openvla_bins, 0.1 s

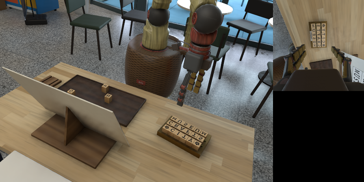R 185 15 795, -7 80 59, -58 45 -68, 100. Base. Camera 668, 7 -81 -59

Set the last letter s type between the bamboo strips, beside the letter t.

done
